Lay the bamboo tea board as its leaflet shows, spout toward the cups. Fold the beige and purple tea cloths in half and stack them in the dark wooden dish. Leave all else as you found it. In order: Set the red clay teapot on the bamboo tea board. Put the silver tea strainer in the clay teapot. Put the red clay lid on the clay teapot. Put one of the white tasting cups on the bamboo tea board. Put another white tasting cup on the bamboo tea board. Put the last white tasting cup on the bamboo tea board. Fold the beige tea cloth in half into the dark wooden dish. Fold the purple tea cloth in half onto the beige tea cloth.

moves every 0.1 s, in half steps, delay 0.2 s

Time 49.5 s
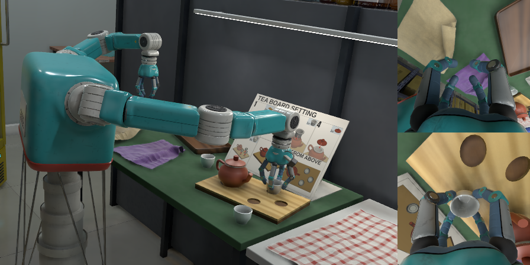C518 R573650591500600500412500547045t500473623i530500623m500531623r471500623e516592545 L456616715500600500576500565035t500524623i524500623m500476623r476500623e399574757

Rt500502499i497500499m500497499r503500499
Rt500499500i501500500m500501500r499500500
Rt500498500i502500500m500502500r498500500
Rt500497500i503500500m500503500r497500500
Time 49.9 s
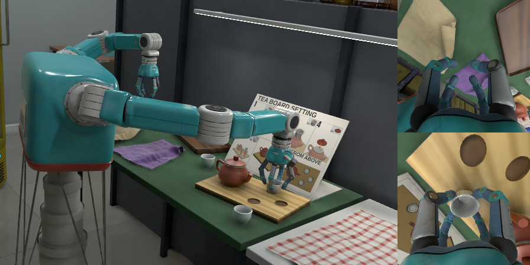C518 R573650591500600500412500547047t500472623i531500623m500532623r470500623e517592545 L456616715500600500576500565035t500524623i524500623m500476623r476500623e399574757

Rt500495500i504500500m500504500r496500500
R498496498t500486500i512500500m500512500r487500500
Rt500483500i515500500m500515500r484500500
Ri512500500m500511500
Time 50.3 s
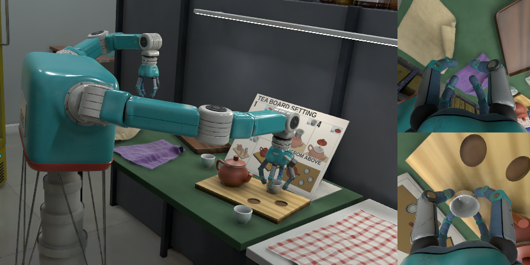C518 R573650591500600500412500547055t500467624i535500623m500536623r466500623e517592545 L456616715500600500576500565035t500524623i524500623m500476623r476500623e399574757

Rr493500500
hold
Ri501500500
hold
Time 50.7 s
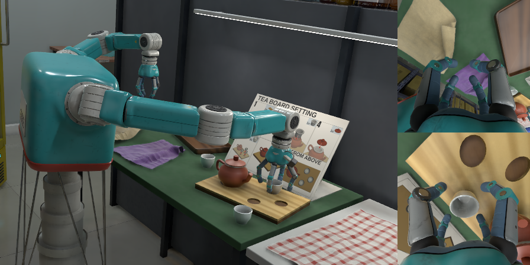C518 R573650591500600500412500547082t500452624i548500623m500548623r452500623e517592545 L456616715500600500576500565035t500524623i524500623m500476623r476500623e399574757

hold
hold
hold
R498492500
